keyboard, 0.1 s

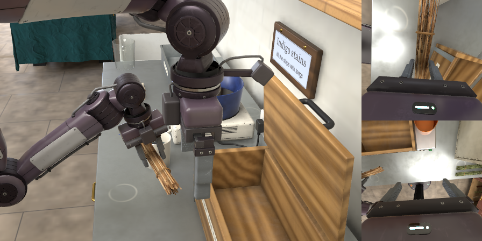R 22 333 482, 0 100 0, 15 0 -99, 110. L -68 574 863, 24 97 9, 89 -26 37, 39. Camera 749, 0 47 88, 100 -1 0

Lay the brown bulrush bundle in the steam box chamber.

L> d18 r11 s8 e3 l1 x19
